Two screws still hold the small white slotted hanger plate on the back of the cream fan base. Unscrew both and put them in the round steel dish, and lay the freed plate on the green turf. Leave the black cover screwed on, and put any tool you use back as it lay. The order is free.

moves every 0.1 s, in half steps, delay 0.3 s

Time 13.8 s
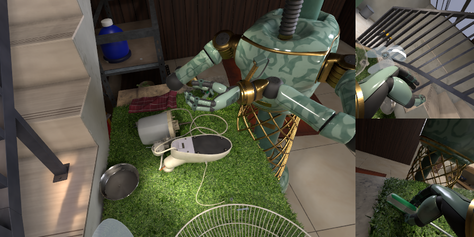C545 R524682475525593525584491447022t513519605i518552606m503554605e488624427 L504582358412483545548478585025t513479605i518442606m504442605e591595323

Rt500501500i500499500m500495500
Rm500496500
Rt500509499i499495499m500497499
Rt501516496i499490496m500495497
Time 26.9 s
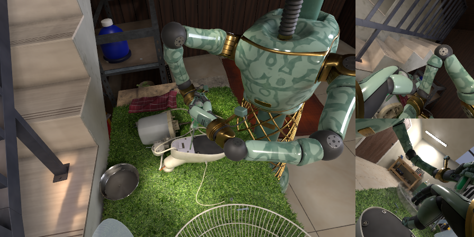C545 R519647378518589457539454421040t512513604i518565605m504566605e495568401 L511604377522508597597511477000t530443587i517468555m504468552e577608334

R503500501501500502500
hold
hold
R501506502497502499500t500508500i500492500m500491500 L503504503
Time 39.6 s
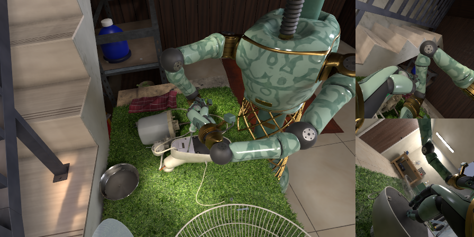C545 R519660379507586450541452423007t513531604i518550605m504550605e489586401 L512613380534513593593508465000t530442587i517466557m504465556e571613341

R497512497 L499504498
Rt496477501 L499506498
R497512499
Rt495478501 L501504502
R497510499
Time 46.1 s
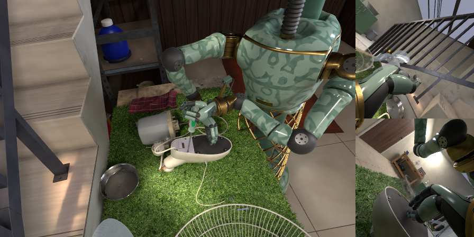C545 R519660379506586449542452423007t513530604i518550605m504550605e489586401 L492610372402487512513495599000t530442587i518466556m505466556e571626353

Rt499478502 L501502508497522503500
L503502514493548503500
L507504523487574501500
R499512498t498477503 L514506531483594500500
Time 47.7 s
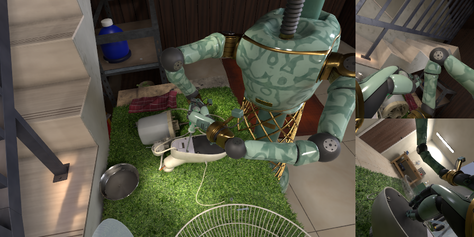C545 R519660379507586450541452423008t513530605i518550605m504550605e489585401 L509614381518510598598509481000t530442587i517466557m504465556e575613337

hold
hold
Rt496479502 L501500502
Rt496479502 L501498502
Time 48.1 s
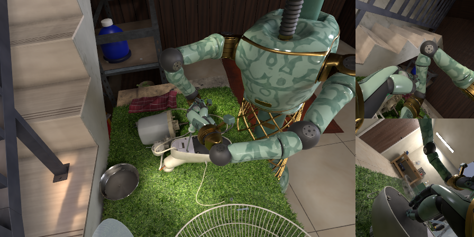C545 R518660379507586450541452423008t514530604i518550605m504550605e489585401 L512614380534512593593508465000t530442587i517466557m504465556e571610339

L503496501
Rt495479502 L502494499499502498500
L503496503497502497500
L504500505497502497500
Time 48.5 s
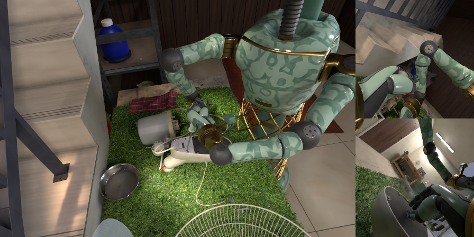C545 R519660379507586450541452423008t513530604i518550605m504550605e489585401 L512614380534512593593508465000t530442587i517466557m504465556e572610339

L504502500
hold
hold
L501500502
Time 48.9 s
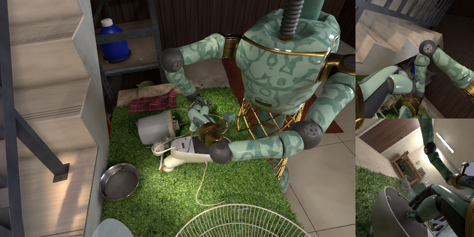C545 R519660379507586450541452423008t513530604i518550605m504550605e489585401 L512613380536513592593506463000t530442587i517466557m504465556e571609339

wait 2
L498500501
L496500501
L496500501
L498502501
L500504500
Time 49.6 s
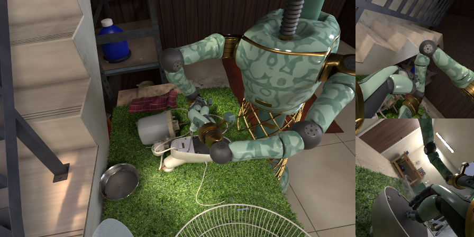C545 R519660379507586450541452423008t513530604i518550605m504550605e489585401 L512613380536513593593506463000t530442587i517466557m504465556e571609339

L500504500
Rt495479501 L501504502
L501504502
L500504500
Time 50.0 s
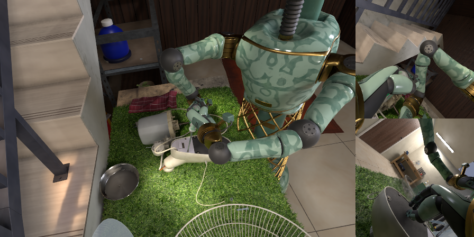C545 R519660379507586450541452423008t513530604i518550605m504550605e489585401 L512614380536513593593506463000t530442587i517466557m504465556e570609339

Rt495480502 L500504500
hold
R496512500
Rt496481503
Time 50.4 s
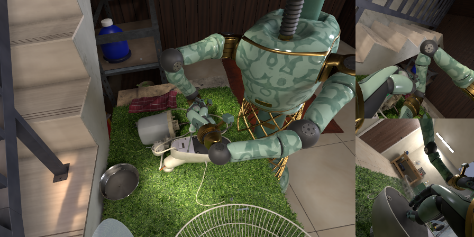C545 R519660378507586450541452423008t513529603i518550605m504550605e489586401 L512614380536513593593506463000t530442587i517466557m504465556e570609340

hold
L500504500
L499510503
L497514503502496499500
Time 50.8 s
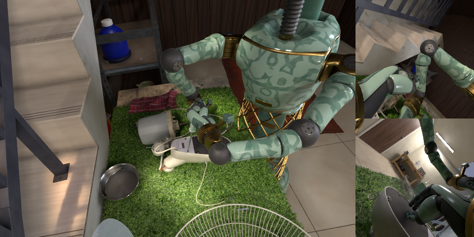C545 R519660379507586450541452423008t513530603i518550605m504550605e489586401 L512614380536513592593506463000t530442587i517466557m504465556e570609340

Rt496481503 L489512504506476498500
L479510508509454496500
R493514498 L473510508514434497500e579550466
Rt498481503 L467510504518420497500e578560481
L464508497521416498500e558542490
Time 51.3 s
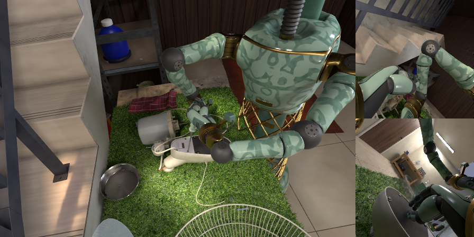C545 R519660379506586450542452423008t512529604i518550605m504550605e489586401 L510614382524513596597508475000t530442587i518466557m505465556e577612335

R493514498 L466506494522420500500
Rt499480502 L466504489523426500500
L470504484524424501500
Rt499479502 L471506481522416502500
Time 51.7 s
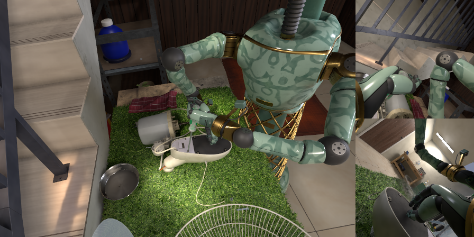C545 R519660379506586450542452423007t511530604i518550605m504550605e489586401 L502613383467504594594509533000t530442587i518466556m505465556e588617330

L472508477522410500500
Rt499479503 L473510470523404500500
L480510465524402501500
R495514498 L489512470520416503500
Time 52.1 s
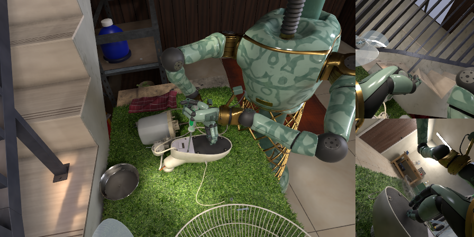C545 R519660379506586450542452423007t512531604i518550605m504550605e489586401 L495611378419492558558504581000t530442587i518466556m505465556e579618337

L493512477516440502500
Rt500478502 L497508486510468503500
L500504496503496503500
L503504503500526504500
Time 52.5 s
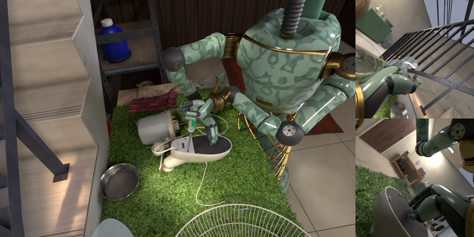C545 R519660379506586449542452423007t512531604i518550605m504550605e489586401 L491610370401489497498492600000t530442587i517466556m505465556e566623357

L502506516493554503500
Rt499477503 L510506526486580503500
L517506528485596501500
L522508528485598499500
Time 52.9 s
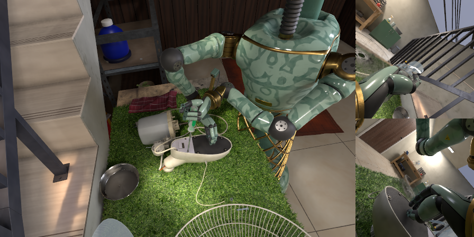C545 R518661379507586449541452423006t514531603i518550605m504550605e489586401 L491610371401488503504492600000t530442587i517466557m504465556e570623350

Rt498477503 L526508524485596499500
L528506517487586499500
L530508510487576499500
Rt498477503 L526512505486570497500e516556520
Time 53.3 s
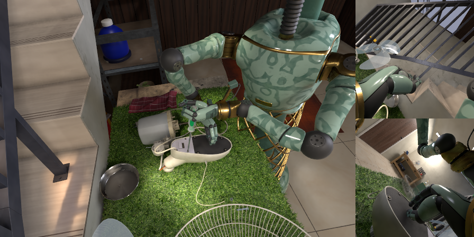C545 R518660379507586450541452423007t514530603i518550605m504550605e489586401 L495611379426492567567503574000t530442587i517466557m504465556e584613330

L526514501485574495500e480522521
L530512501487584499500e447480518
L526510496489582500500e426458526
L519508493491570499500
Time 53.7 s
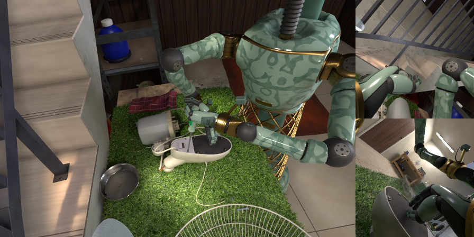C545 R519660379506586450542452423008t513530604i518550605m504550605e489586401 L503613382474504597596507525000t530442587i517466557m504465556e587619332

R496514500 L517506494494552500500
L508504499497526499500
hold
L500504500502504499500
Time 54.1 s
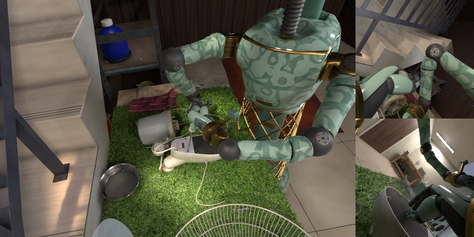C545 R519660379506586450541452423007t513530604i518550605m504550605e489586401 L511614381529513595595506470000t530442587i517466557m504465556e572610338

R497512499
L498504501502500499500
hold
hold
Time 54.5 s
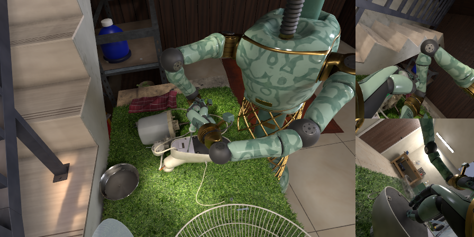C545 R519660379506586450542452423008t513530604i518550605m504550605e489586401 L512614380536514592593506463000t530442587i517466557m504465556e570609340

L499508503
L499514503502498499500
Rt499478503 L490512506506478498500
L480510510510454498500
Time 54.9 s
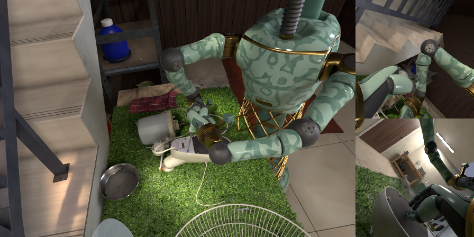C545 R519660379507586450542452423008t513529604i518550605m504550605e489586401 L512614380535514593593506464000t530442587i517466557m505465556e570609340

L471510507516434496500e579552466
L464510507518420495500e576560481
R493516498t501479501 L464508501521416498500e558542490
L464506497522420500500
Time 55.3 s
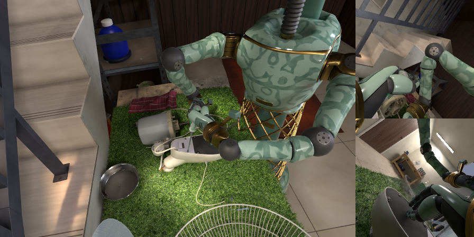C545 R519660379506586449542452423008t512529605i518550605m504550605e489586401 L508614382505510599599509494000t530442587i518466556m505465556e582615333

R493514498 L467504491523426500500
Rt501479502 L471504485524424501500
L475506484522416502500
R496514500 L475508480522410500500
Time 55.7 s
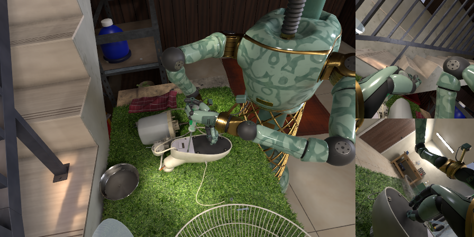C545 R519660379506586449542452423008t513529604i518550605m504550605e489586401 L499612381448499585585508552000t530442587i518466556m505465556e588615329

L475510475522402500500
R496512500 L480512471522402500500
Rt501480503 L489512472520418501500
R496514500 L496512478515440501500
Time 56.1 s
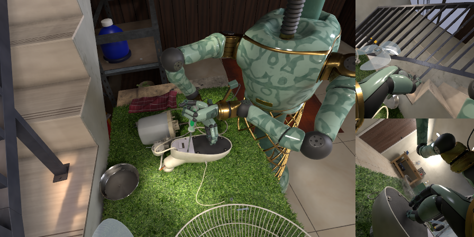C545 R519660379506586449542452423008t513529604i518550605m504550605e489586401 L492610375407489534534499594000t530442587i518466556m505465556e575621342

L501508487510468503500
L503504497503496503500
L502506510496526501500
Rt500478503 L503506518492554501500
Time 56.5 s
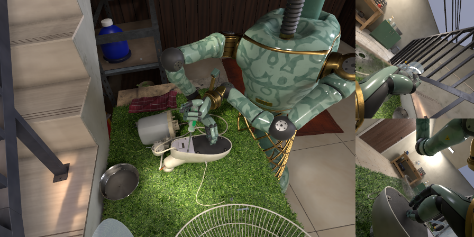C545 R519660379506586449542452423007t513530604i518550605m504550605e489586401 L491610369401488489490490599000t530442587i518466556m505465556e566623358

L509506524487580501500
L518508530483596500500
L526510529483598500500
Rt499478502 L529508521485594499500
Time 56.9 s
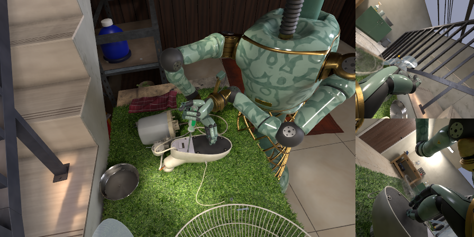C545 R518660379507586449541452423007t514531604i518550605m504550605e489586401 L492610374404488527527496596000t530442587i517466557m504465556e573621344

L525508516486586497500
Rt498478502 L526508512486576497500
L527514509483570496500e516556520
Rt498478503 L527516504483574496500e482522520
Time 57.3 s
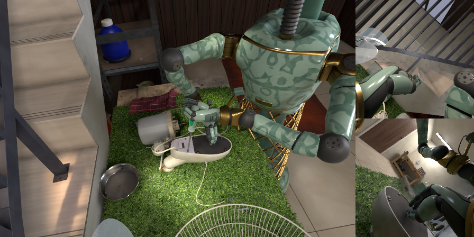C545 R518660379507586450541452423007t514530603i518550605m504550605e489586401 L498611381444495583583505556000t530442587i517466557m504465556e587613329

L530512501487584499500e447480518
Rt499479503 L526510496489584500500e427460528
L521508494492570501500
R496516500 L516506496494552500500
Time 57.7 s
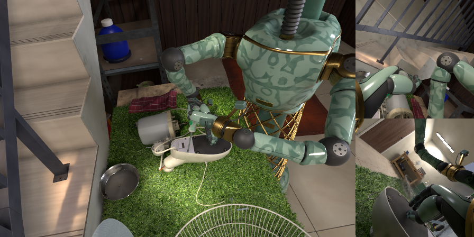C545 R519660378506586450542452423008t512529604i518550605m504550605e489586401 L507613382498508600600507502000t530442587i518466557m505465556e584617332

Rt499479503 L508504499497528499500
R497514499
hold
R497512499
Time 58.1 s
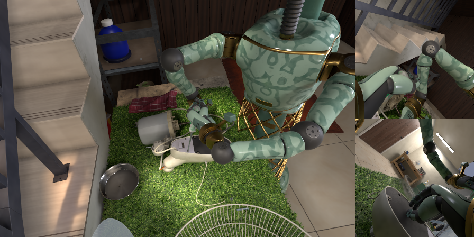C545 R519660379507586450541452423007t513531603i518550605m504550605e489586401 L512614380535514593593506464000t530442587i518466557m505465556e571609339

Rt499477503 L499506503
L499510503
L496514506502492499500
L488512509506472500500
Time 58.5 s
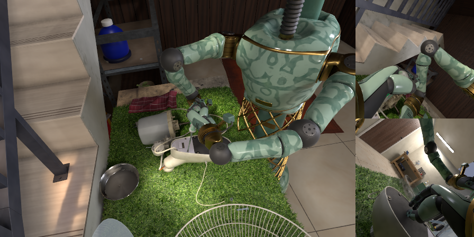C545 R519660379507586450542452423007t513530604i518550605m504550605e489586401 L512614380535514593593506464000t530442587i518466557m505465556e571609340

L478510509512450498500
L469510510516430496500e578552470
L464510507518418495500e573556485
L466508500521420498500e550532491
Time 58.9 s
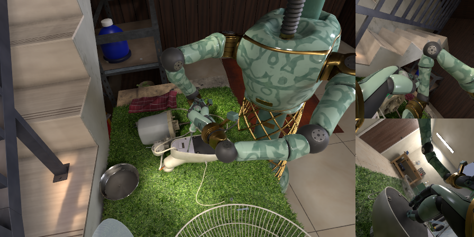C545 R519660379506586449542452423008t512530604i518550605m504550605e489586401 L509614381515511598598508484000t530442587i518466557m505465556e579614334

R493514498t501479502 L470504499522428502500e518492487
L470504494522430500500e490472491
L472504489522426502500e469488510
Rt501479503 L473508485522418500500e452522538
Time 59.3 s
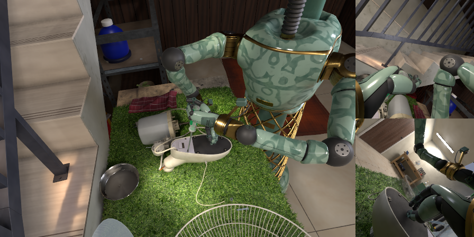C545 R519660379506586449542452423008t512529604i518550605m504550605e489586401 L501613382458501591590508542000t530442587i518466556m505465556e589616330

L477508479522410500500e438550569
L477510474522402500500e428558598
L482512470522404500500e428546615
L488512475519420499500
